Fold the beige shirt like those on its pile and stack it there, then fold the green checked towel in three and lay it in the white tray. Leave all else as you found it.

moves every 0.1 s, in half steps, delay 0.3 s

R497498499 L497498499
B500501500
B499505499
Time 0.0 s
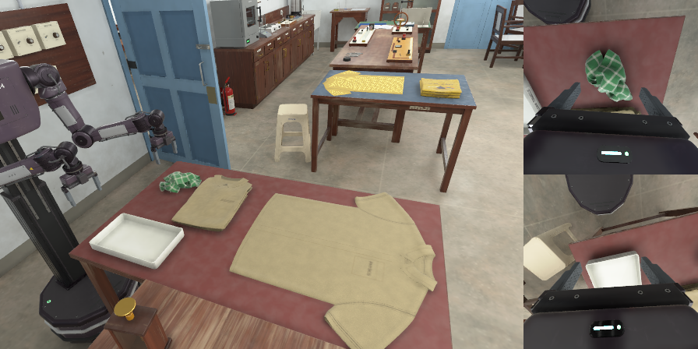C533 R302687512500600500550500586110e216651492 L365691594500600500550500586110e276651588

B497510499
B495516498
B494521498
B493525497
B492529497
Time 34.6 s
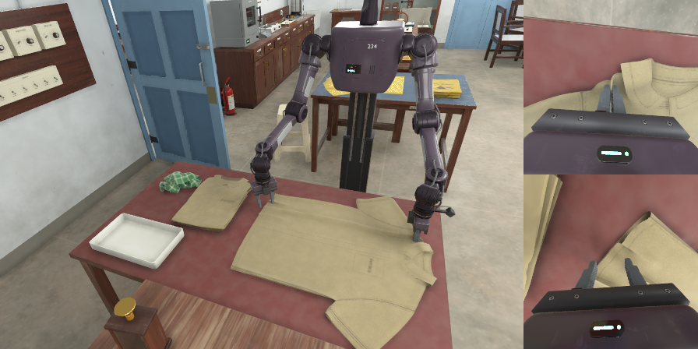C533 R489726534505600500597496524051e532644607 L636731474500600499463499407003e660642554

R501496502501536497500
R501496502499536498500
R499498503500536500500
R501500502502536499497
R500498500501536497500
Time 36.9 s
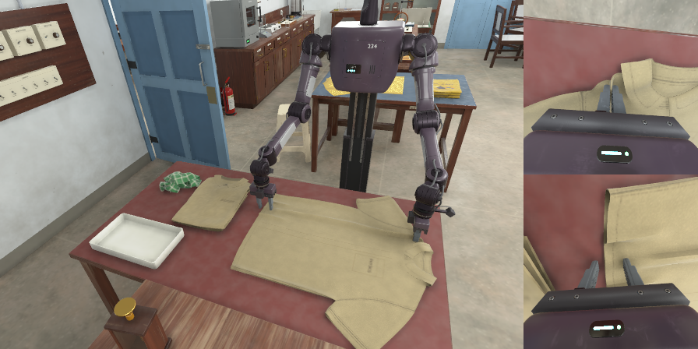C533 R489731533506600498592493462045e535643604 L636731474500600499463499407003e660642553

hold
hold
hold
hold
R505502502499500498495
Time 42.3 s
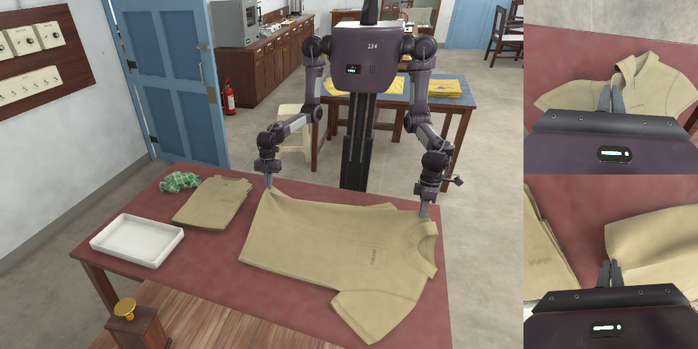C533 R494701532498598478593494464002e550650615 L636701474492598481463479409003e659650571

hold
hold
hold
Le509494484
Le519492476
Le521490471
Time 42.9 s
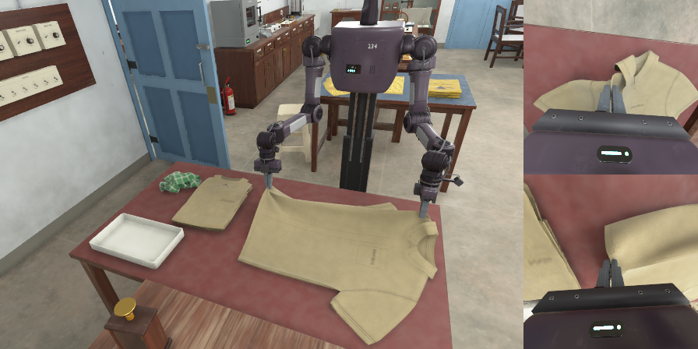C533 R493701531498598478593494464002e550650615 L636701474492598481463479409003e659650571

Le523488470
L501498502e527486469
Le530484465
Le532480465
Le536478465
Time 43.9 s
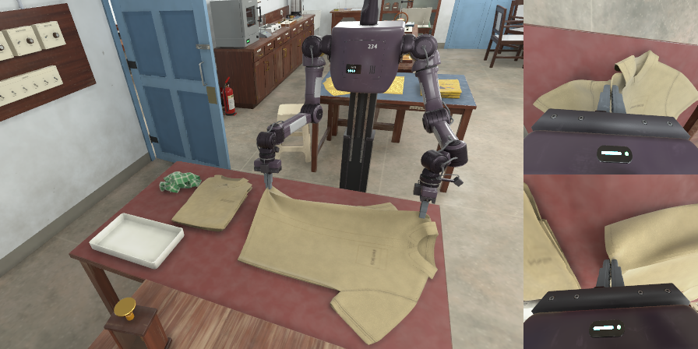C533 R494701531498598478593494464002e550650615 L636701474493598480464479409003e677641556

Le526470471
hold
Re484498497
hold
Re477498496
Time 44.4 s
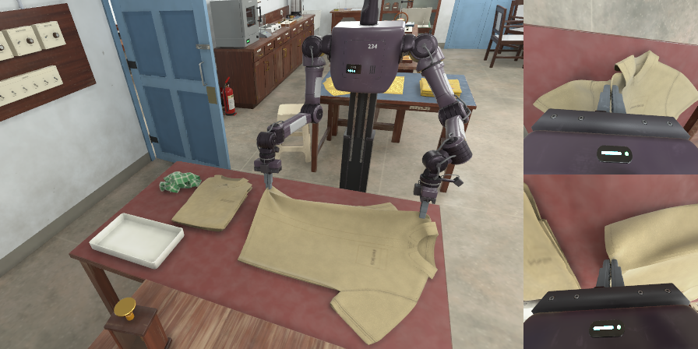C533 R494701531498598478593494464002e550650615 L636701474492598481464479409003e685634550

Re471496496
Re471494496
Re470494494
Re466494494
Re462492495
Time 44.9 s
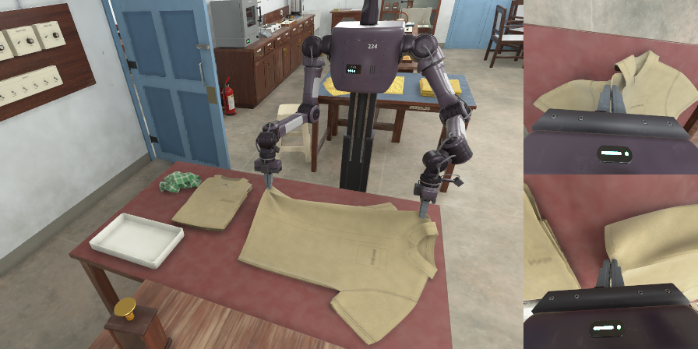C533 R494701531498598479593494464002e545650616 L636701474492598481464479409003e685634550

Re459488498
Re457488499
Re453486500
Re448484502 L501498504
Re444480504
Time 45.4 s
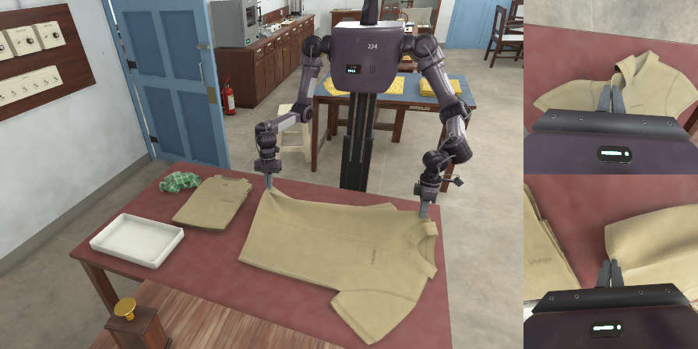C533 R494701531498598478593494464002e535648616 L636701474492598480464479409003e685634550

R499498503e443478506
Re441474509
Re441470509
Re443466506
Re444464506
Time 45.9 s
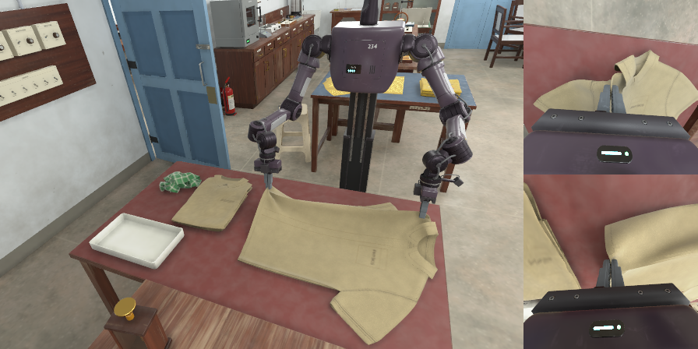C533 R494701531498598478593494464002e520643619 L636701474492598481463479409003e686634550

R501492502498500501500e450466508 L501492504498500501500
R501474504492500503500e465476515 L501474504494500502500
R501458504488500502500e481488524 L501458504489500504500
R502454506487498505500 L502454506487500505500
R502454506487500505500 L502454506488500507500
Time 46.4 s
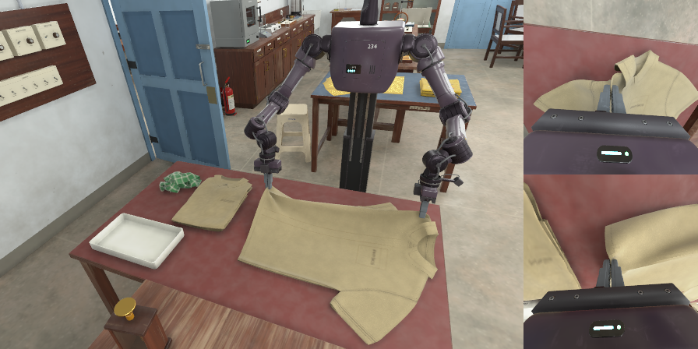C533 R493700531497597477593494464002e507635623 L636700474492598480463478410003e687634551

R501454504487500505500 L503454503488500507500
R501454502487500505500 L501454504487500505500
R501454502487500505500 L501454504487500505500
R501452504487500505500 L500452504488500507500
R502448506486500507500 L501448504486500507500
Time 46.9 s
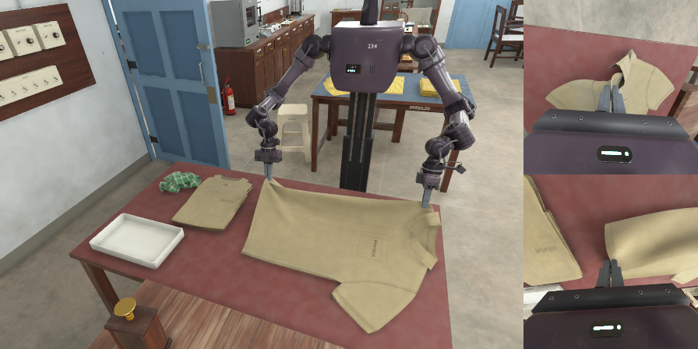C533 R494688532493594465593494465002e505634631 L636688475487594468465465413003e694633555

R502444506484500508500e506504521 L502444506483500506500
R502444506483500506500e508506523 L502442506483500506500
R502444506483500506500e502500523 L502442506483500506500
R501442504483500506500e499496522 L501444504483500506500
R501442504483500506500 L501444504484500508500
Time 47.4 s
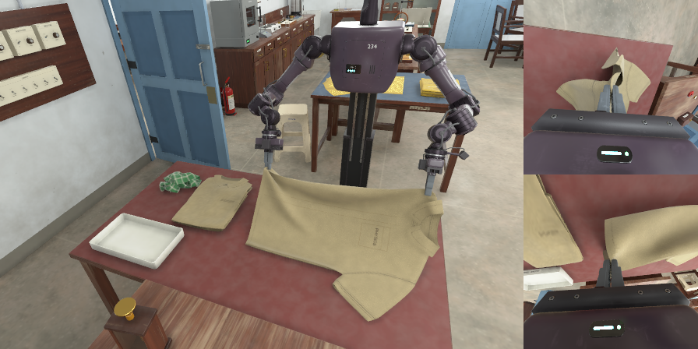C533 R494674533488587453594494466002e505634639 L636674476482588455467452419003e701632560

R501442504484500508500 L501442504484500508500
R501442504484500508500 L504442505483500506500
R502444506483500506500 L504442505483500506500
R502444506483500506500 L501442504483500506500
R501442504483500506500 L501444504483500506500
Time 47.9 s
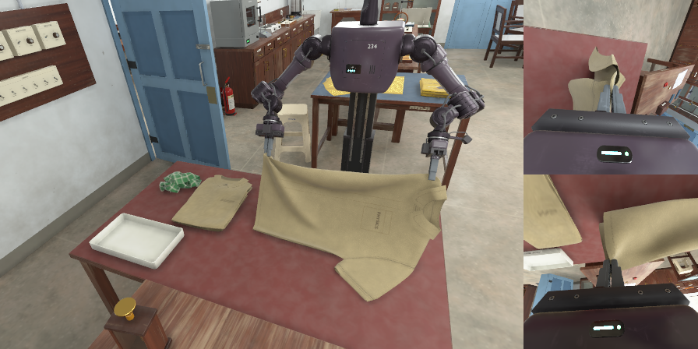C533 R494658533483578440594495467002e505632646 L636658476477578442471438427003e707629565

R501442504483500506500 L502444506483500506500
R502444506485500506500 L502442506484500508500
R502444506486500507500 L501442504484500508500
R502442506484500508500 L501442504485500506500e498508511
R500442504483500506500 L502442506485500506500e487518511
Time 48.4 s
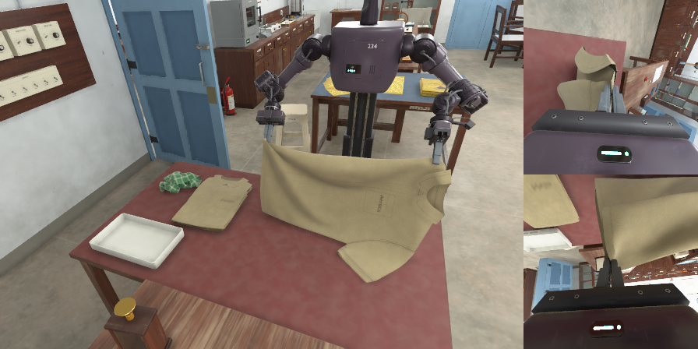C533 R495642534479566428594495467002e506631651 L637643477472567431475425438003e711627569

R500444504485500506500 L502442506485500506500e491514510
R501444504485500506500 L501444504485500506500
R501442504485500506500 L501442504485500506500
R502442506485500506500 L502442506485500506500
R502442506485500506500 L502442506486500507500
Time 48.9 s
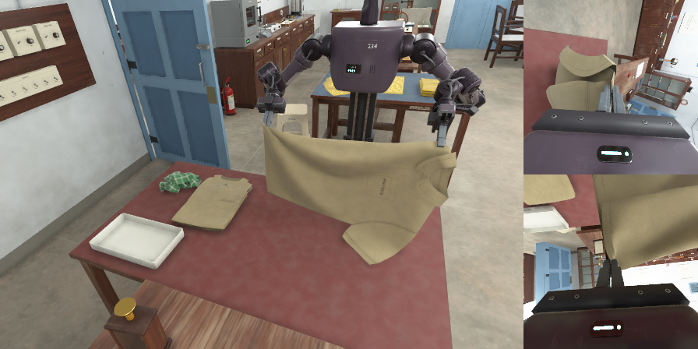C533 R495627535475554420595496468002e507631654 L637627478469554422480416450003e710629572

R502442506488500507500 L502442506486500507500
R502442506488500507500 L501442504485500506500
R502442506487500505500 L501442504487500505500
R502446506487500505500 L504444505487500505500
R503446508487500505500 L503448509489500504500
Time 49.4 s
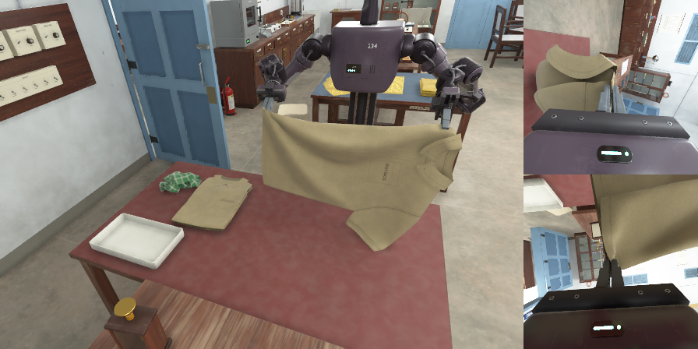C533 R495611536472542413595498469002e506631653 L637611479466542416485409461003e710629572

R503448508489500504500 L503448509489500504500
R503448508489500504500 L503446508489500504500
R503448508489500504500 L503448508489500504500
R503448509489500504500 L503448508489500504500
R503448509489500504500 L505446507489500506500
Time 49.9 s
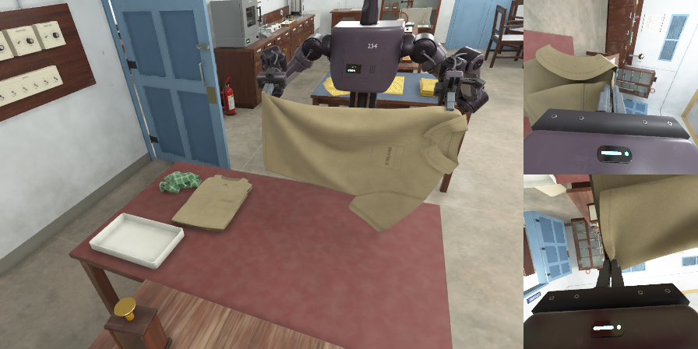C533 R496597537471530409595498469002e503629651 L638597480464531412488405472003e711626568

R503454508491500503500 L505454509491500505500
R502474506 L503474508494500502500
R501492504
L501498502
hold
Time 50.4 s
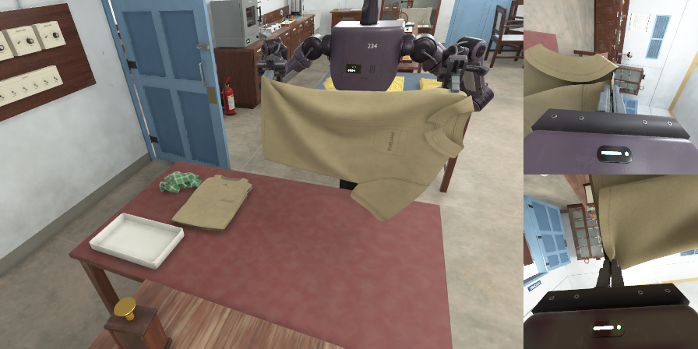C533 R496584538470521407595498469002e499626648 L639584481463521409492402480003e712623564

hold
hold
hold
hold
hold
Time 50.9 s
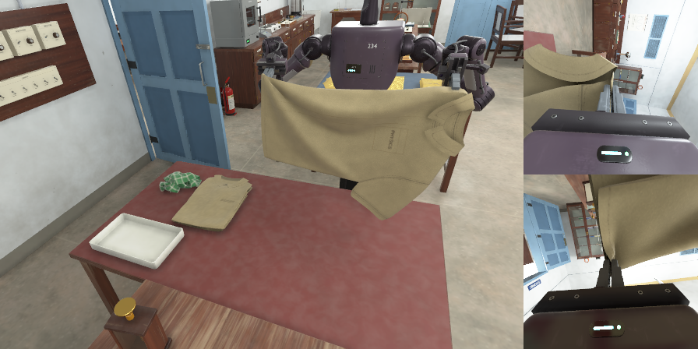C533 R496584538470521407595498469002e499626648 L638584481463521409492402480003e712623564

hold
hold
hold
hold
hold
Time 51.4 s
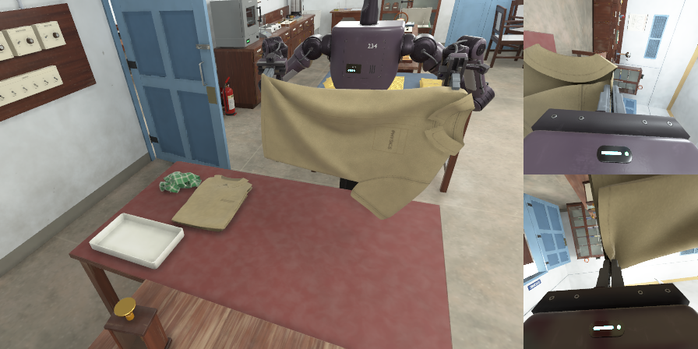C533 R496584538470521407595498469002e499626648 L638584481463521409492402480003e712623564

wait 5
R496520495504500499500 L498520494502498499500
R491542486508500497500 L496542484506498498500
R489550483508500497500 L495548481508500497500
R489548481508500497500 L494546479508500497500
R489542476506500498500 L491542476507500495500
R488536473506500498500 L490536472506500498500
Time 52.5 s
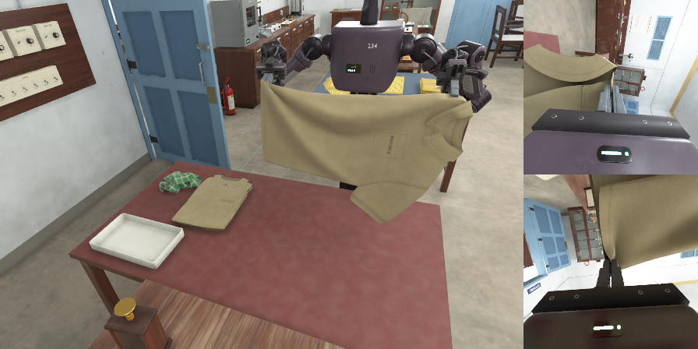C533 R495591535471526408595498469002e502628649 L638591478464525410491403476003e711626567

R487532471506502498500 L489532470504500499500
R486532469506502498500 L486530469504500499500
R486532469506500498500 L486530469506500498500
R487532471504500499500 L489532470506500498500
R487532471504500499500 L489532470504500499500
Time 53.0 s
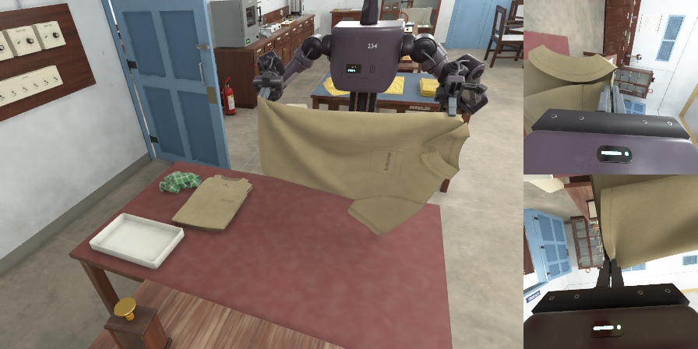C533 R491602526470532410595498468002e503630646 L634602469465532412488405471003e708628566

R487532471506500498500 L489530470504500499500
R487530471506500498500 L489530470506500498500
R486532469503500497500 L486532469506500498500
R484532469503500497500 L486532469504500499500
R485532471506500498500 L489532470504500499500
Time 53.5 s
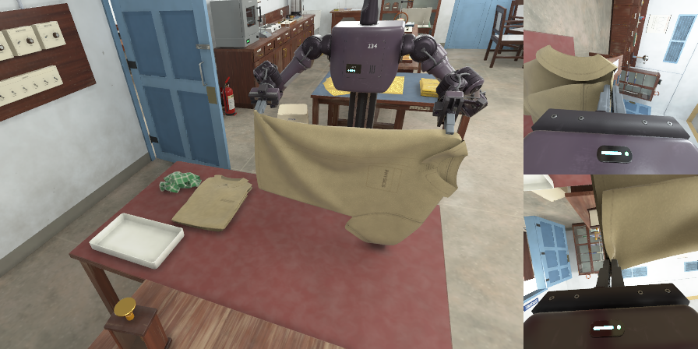C533 R487612517471537412595498468002e503631641 L631612459466537414486407465003e706628561

R487530471506500498500 L489532470504500499500
R489530470504500499500 L488532468504500499500
R488532468504500499500 L488532468504500499500
R486532469504500499500 L489530470504500499500
R486532469 L487530471503500497500
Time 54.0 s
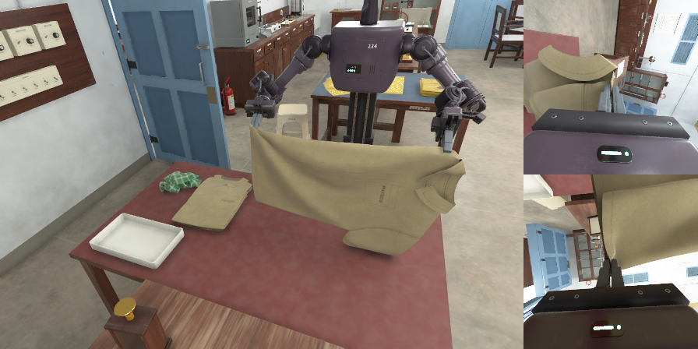C533 R483621507472542414595497468002e503632635 L627622449466542416485409461003e702629556

R487532471504500499500 L486530469504500499500
R487530471 L486532469504500499500
R486530469504500499500 L489532470504500499500
R487532471504500499500 L489532470504500499500
R487532471504500499500 L488530468504500499500
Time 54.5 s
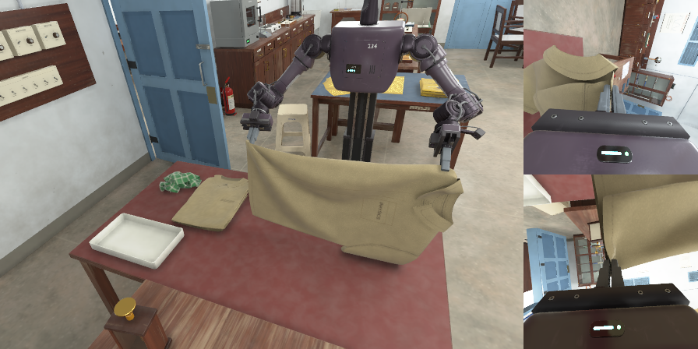C533 R479631497473546415595497468002e503632628 L623631440467546417483411457003e696629551

R487530471504500499500 L487530471504500499500
R486530469504500499500 L487532471504500499500
R486532469 L489532470
R487532471502502499500 L488530468502500499500
R487530471502502499500 L489530470
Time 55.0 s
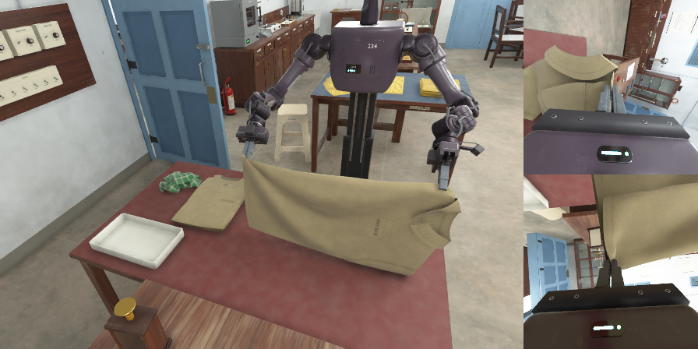C533 R475641488474550417595497469002e504631619 L619641430468550420482413454003e689629546

R487530471502500499500 L487530471502500499500
R489532470504500499500 L487532471503500497500
R486532469 L486530469
R486530469502500499500 L488530468502500499500
R487530471502500499500 L489532470504500499500
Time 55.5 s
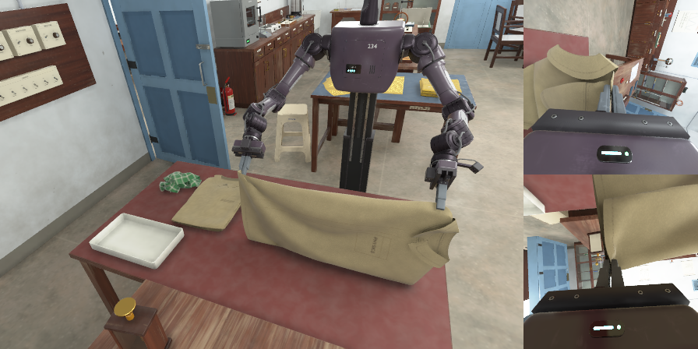C533 R471650478474552419595497468002e506630610 L615650420468552421480415452003e681628540

R489530470502500499500 L487530471
R487532471502500499500 L489530470502498499500
R486530469502500499500 L489532470502498499500
R488528473504500499500 L488528473502500499500
R493516486 L493516486502500499500
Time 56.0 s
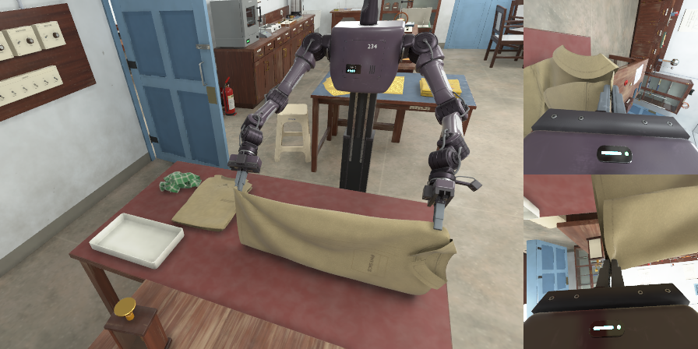C533 R467660468475554420595497468002e509625599 L611660411469555422480416449003e670624534

R500502500
hold
L505492507
hold
hold
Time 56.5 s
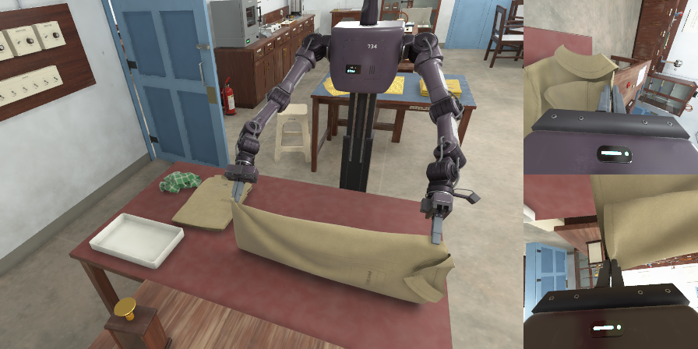C533 R465664464476556421595496468002e510622592 L609664406469556423479417448003e664621531

hold
hold
hold
hold
hold
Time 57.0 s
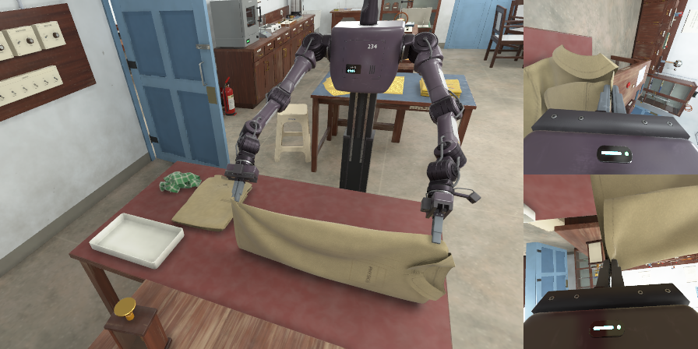C533 R465664464476556421595496468002e510621592 L609664406469556423479417448003e664621531

hold
hold
hold
hold
hold
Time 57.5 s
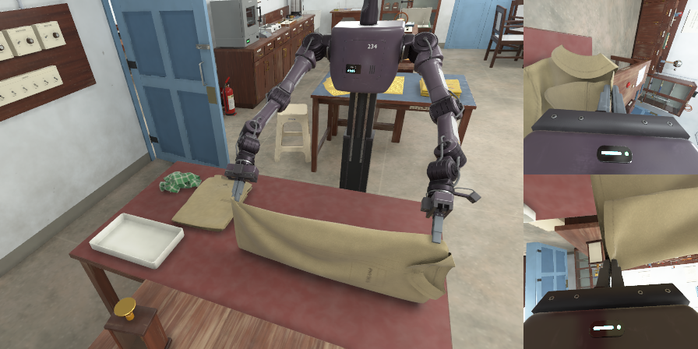C533 R465664464476556421595496468002e510621592 L609664406469556423479417448003e664621531

hold
hold
hold
hold
hold
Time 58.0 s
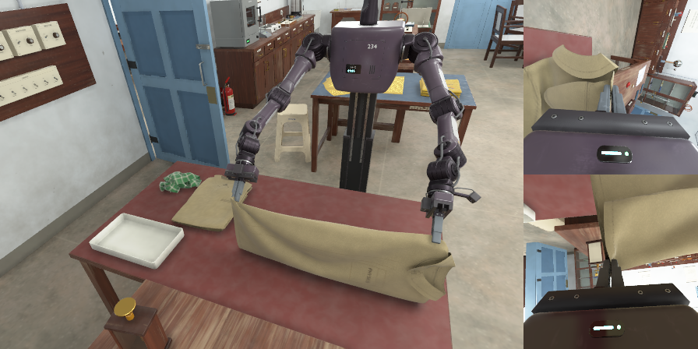C533 R465664464476556421595496468002e510622592 L609664406469556423479417448003e664621531

hold
hold
hold
hold
hold
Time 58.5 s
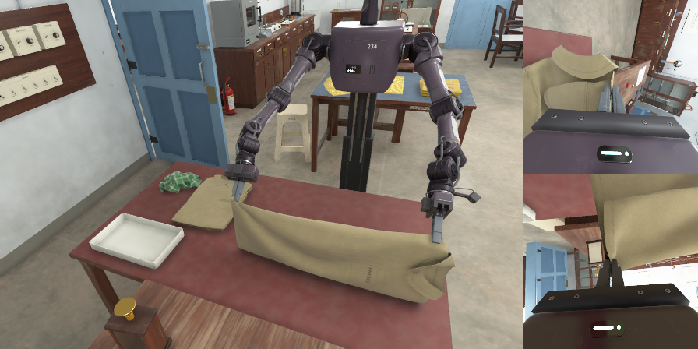C533 R465664464476556421595496468002e510621592 L609664406469556423479417448003e664621531

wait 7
R499512496494500502500 L499512496496500501500
R496528489491500503500 L496528489491500503500
R494534485489502504500 L494536485489500504500
R493532488489502504500 L495534487491500503500
R501532502 L500530500494500502500
